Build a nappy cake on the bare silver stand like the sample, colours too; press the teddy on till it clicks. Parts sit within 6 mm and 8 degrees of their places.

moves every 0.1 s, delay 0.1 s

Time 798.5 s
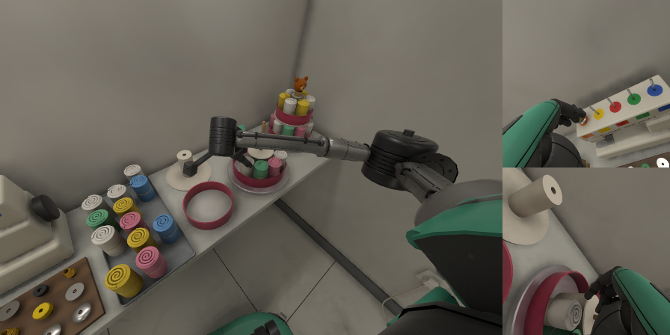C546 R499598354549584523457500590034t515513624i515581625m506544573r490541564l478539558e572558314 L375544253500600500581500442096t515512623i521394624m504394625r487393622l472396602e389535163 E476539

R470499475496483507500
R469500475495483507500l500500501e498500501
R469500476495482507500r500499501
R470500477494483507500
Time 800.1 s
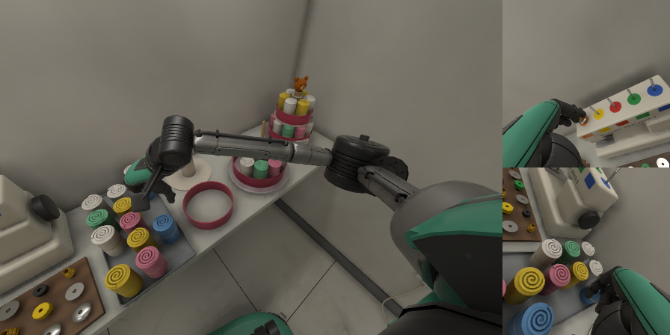C546 R446599315502599511401500515037t515511624i515582625m506544574r490540566l479539559e555562315 L376544253500600500581500442096t515512623i521394624m504394625r487393622l472396602e389535163 E476539

R470500479492484501500
R475500483493487501500e476498498
R483499488495491501500
R492499494
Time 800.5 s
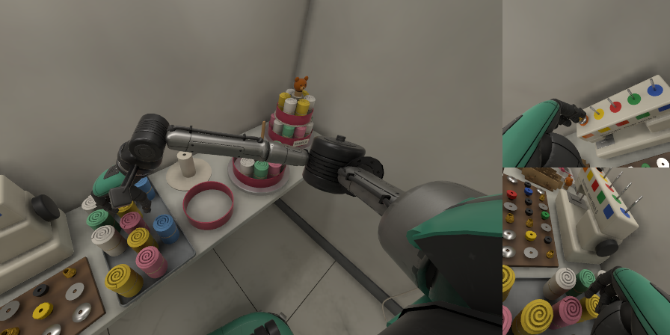C546 R435599307500600501400500494037t515511624i515582625m506544574r490540566l479539559e544563314 L376544253500600500581500442096t515512623i521394624m504394625r487393622l472396602e390535163 E476539

hold
R500500500500500500500
hold
hold
R500509500t500503500i500498500
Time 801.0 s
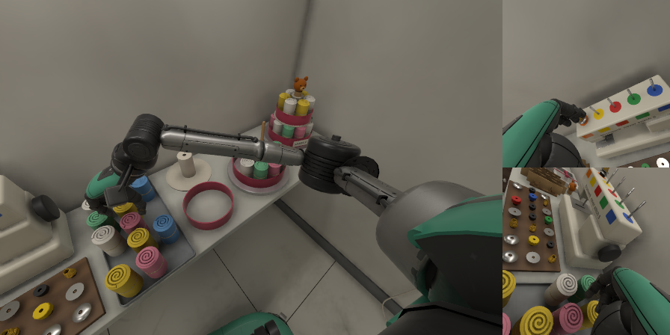C546 R434599306500600500400500492037t515511624i515582625m506544574r490540566l479539559e541563314 L375544253500600500581500442096t515512623i521394624m504394625r487393622l472396602e389535163 E476539

R500518499t500504500i500496500r500500499l500500499
R500521499t500502500i500498500l501500500
R499517500t500504500i500496500l500500499
R500512500t500501500i500498500l500500501
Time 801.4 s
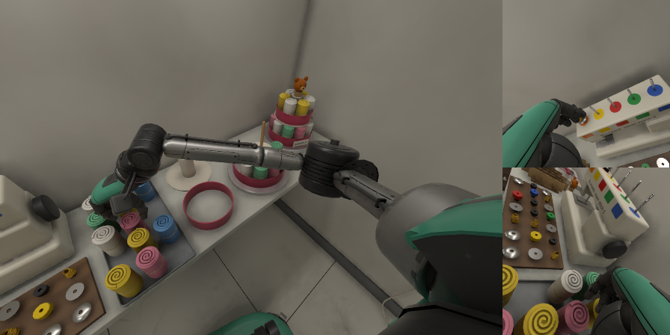C546 R433605306500600500400500492032t515514624i515579625m506544574r490540566l479539559e542565313 L375544253500600500581500442096t515512623i521394624m504394625r487393622l472396602e389535163 E476539

R500507500t500504500i500495500
R500503500t500504500i500495500r500500501
Ri500495500
Rt500504500i500499500
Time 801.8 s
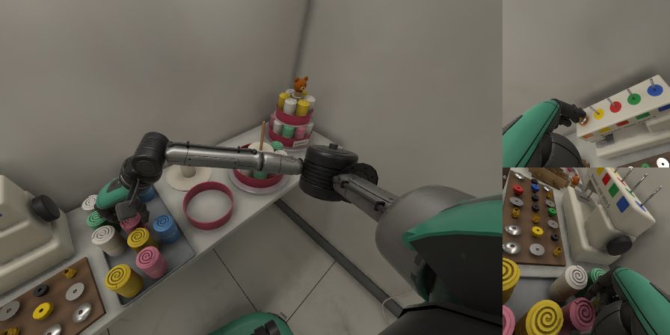C546 R433608306500600500400500492027t515517624i515575625m506544574r491540566l479539560e542566312 L375544253500600500581500442096t515512623i521394624m504394625r487393622l472396602e389535163 E476539

Rt500503500i501496500r500500499l500500499
Rm500500498r500500498l500500498
Rt500503499i500494499m500500497r500500497l501500497
R501497500t500504499m500500497
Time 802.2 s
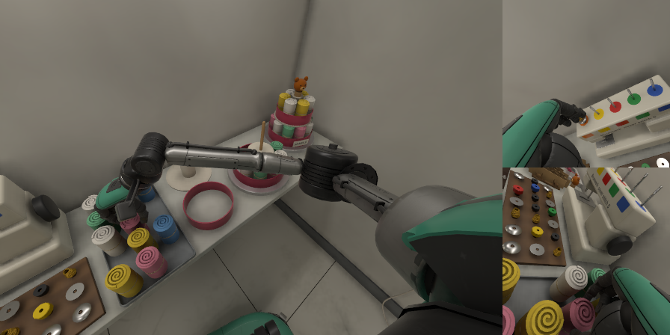C546 R433608306500600500400500492026t515518625i516574626m506544573r491540565l478539559e542566312 L375544253500600500581500442096t515512623i521394624m504394625r487393622l472396602e389535163 E476539

R503487502500499500500m500500497r500501498l500501498
R507476506500497500500t500504500i500497500
R519475518500490500500
R532480531500484500500
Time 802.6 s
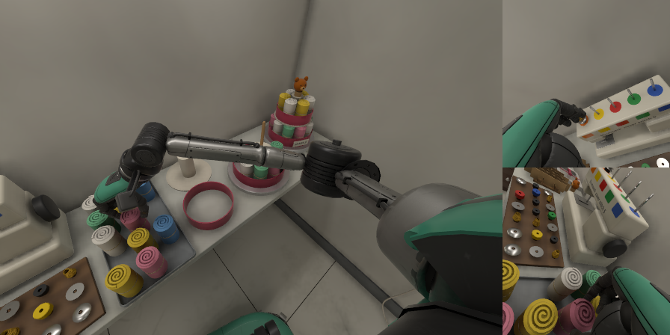C546 R435602307500600500401500489025t515518624i515573626m506544569r491541563l478540556e543565313 L375544253500600500581500442096t515512623i521394624m504394625r487393622l472396602e390535163 E476539

R540485539500481500500
R542485540500480500500
R542485540500480500500
R541485539499480500500
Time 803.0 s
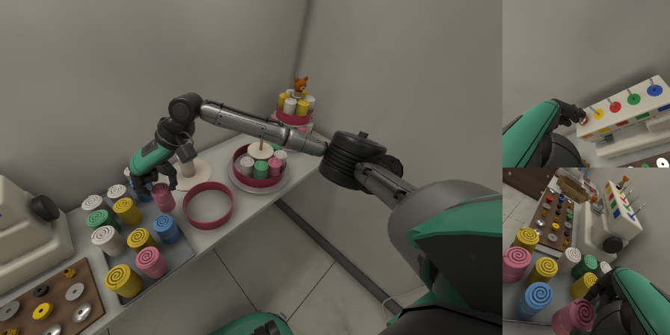C546 R451596323500600500407500463024t515519624i515573626m506544569r491541563l478540556e552561315 L375544253500600500581500442096t515512623i521394624m504394625r487393622l472396602e389535163 E476539

R541486539499480500500e510487505
R541486540500479500500t500505499i500495499r499500499e505485505
R541486541501480500500e500484506
R541485540500480500500
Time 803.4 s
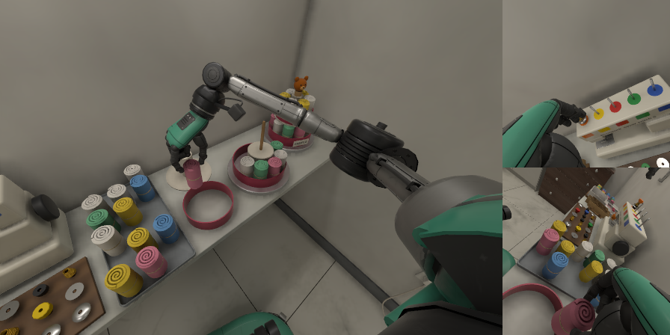C546 R468590339499600500421499438024t515519624i515573626m506544569r490541562l478540556e557556317 L376544253500600500581500442096t515512623i521394624m504394625r487393622l472396602e389535163 E476539

R541486540500480499500
R540485540500480499500
R540487540501480499500
R539487538501481499500
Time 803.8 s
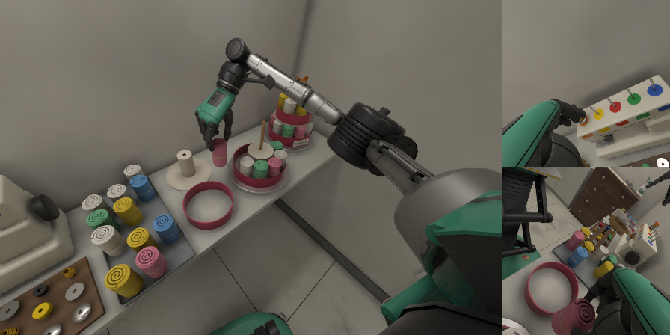C546 R485585355499600499441499419023t515520624i514572625m506544569r490541562l478540556e555549319 L376544253500600500581500442096t515512623i521394624m504394625r487393622l472396602e389535163 E476539

R532490531501484499500
R522492521501489499500
R511496511501494499500
hold
